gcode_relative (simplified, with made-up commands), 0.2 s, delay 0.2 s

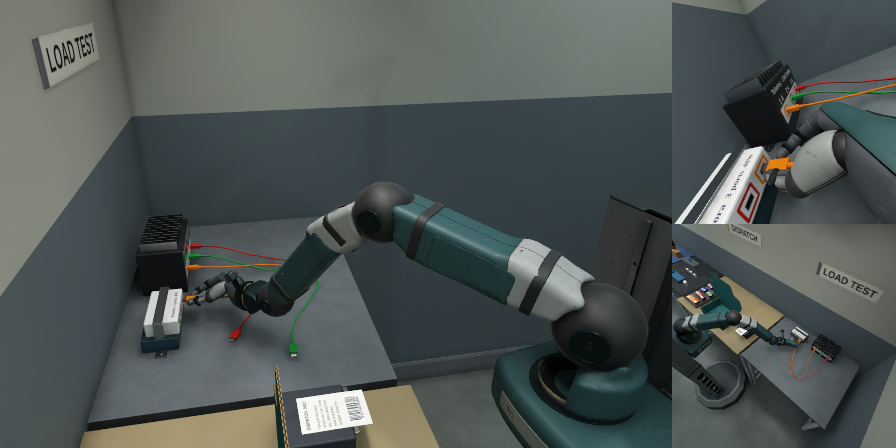R 538 -645 55, 89 -27 -38, -29 -96 0, 6, tips 15 33 124, 15 62 125, 6 44 67. Base. Camera 580 384 705, -32 -84 -43, -93 36 0

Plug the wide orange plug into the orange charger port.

G91 G1 X1.0 Y-0.9 Z0.0 A0.7 B0.4 C0.0 S0.0
M100 (thumb) 0.0 1.5 -0.1
M100 (middle) -0.1 0.0 -0.9
